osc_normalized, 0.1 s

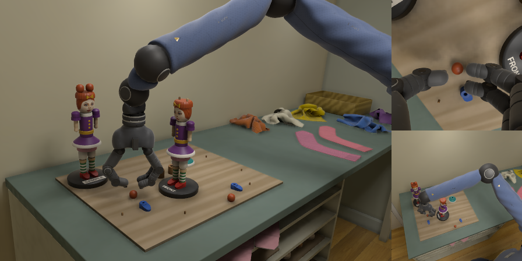R 821 174 47, 0 0 -100, -73 -68 -1, 24, tips 0 -24 159, 15 22 160, -15 23 160. Camera 290 885 488, 42 -86 -30, -89 -46 6

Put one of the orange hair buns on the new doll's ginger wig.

[0.004, -0.001, -0.053, 0.000, 0.000, 0.000, 0.68, 0.000, 0.000, 0.000, 0.000, 0.000, 0.000, 0.000, 0.000, 0.000]
